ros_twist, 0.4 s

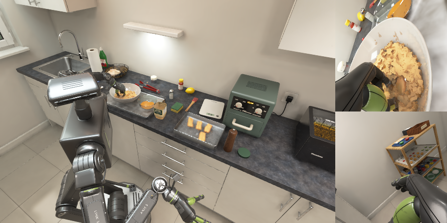R 486 -420 111, 90 -4 -43, -4 -100 0, 96, tips 15 -12 123, 21 106 124, 4 106 126, -13 107 121, -27 101 104. L 138 641 28, -9 21 -97, -99 7 10, 5, tips 15 -32 124, 16 -61 125, 7 -44 67, -10 -41 60, -21 -40 54. Base. Camera 255 -701 911, 16 76 -63, 98 -21 1

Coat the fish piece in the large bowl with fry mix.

right_twist: {linear: {x: -0.001, y: 0.000, z: 0.000}, angular: {x: 0.00, y: 0.00, z: 0.00}}
right_gripper: {position: 0.096}
right_thumb: {thumb_x: 0.000, thumb_y: 0.000, thumb_z: 0.000}
right_index: {index_x: 0.000, index_y: 0.000, index_z: 0.000}
right_middle: {middle_x: 0.000, middle_y: 0.000, middle_z: 0.000}
right_ring: {ring_x: 0.000, ring_y: 0.000, ring_z: 0.000}
right_little: {little_x: 0.000, little_y: 0.000, little_z: 0.000}
left_twist: {linear: {x: 0.052, y: -0.006, z: 0.003}, angular: {x: 0.04, y: 0.22, z: -0.06}}
left_gripper: {position: 0.000}
left_thumb: {thumb_x: 0.000, thumb_y: 0.000, thumb_z: 0.000}
left_index: {index_x: 0.000, index_y: 0.000, index_z: 0.000}
left_middle: {middle_x: 0.000, middle_y: 0.000, middle_z: 0.000}
left_ring: {ring_x: -0.002, ring_y: -0.002, ring_z: 0.000}
left_little: {little_x: 0.000, little_y: 0.000, little_z: 0.000}
cmd_vel: {linear: {x: 0.000, y: 0.000}, angular: {z: 0.000}}
